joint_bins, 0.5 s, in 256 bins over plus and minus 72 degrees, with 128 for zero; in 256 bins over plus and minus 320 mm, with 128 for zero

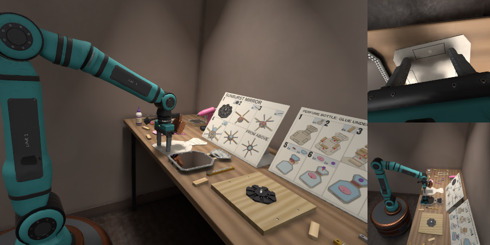R joints -1 -4 121 0 63 3, 577 8 21, 0 0 -100, 4 100 0, 79. Base. Camera 68 -783 408, 60 76 -27, 79 -61 6

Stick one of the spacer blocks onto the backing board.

125 130 119 128 135 72 182 128 128 128
